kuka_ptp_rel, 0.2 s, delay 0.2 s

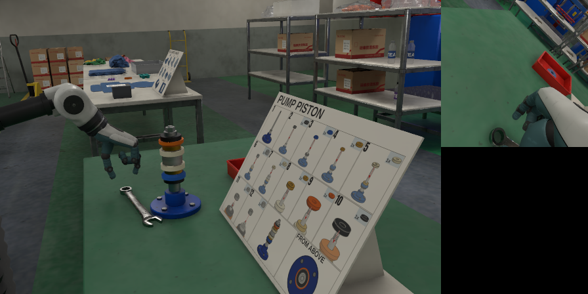R joints 8 16 94 18 -65 -4, 491 -313 860, 0 0 -100, 100 8 0, 27, tips 15 18 124, 15 76 125, 6 43 74, -10 40 66, -22 39 60. Torso joints 444. Base. Camera 333 -1316 1209, 38 88 -29, 91 -40 -4

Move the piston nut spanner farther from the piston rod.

PTP_REL {A1 -0.08, A2 -0.66, A3 -2.76, A4 -0.21, A5 2.70, A6 -0.98}
GRIP(27.0)
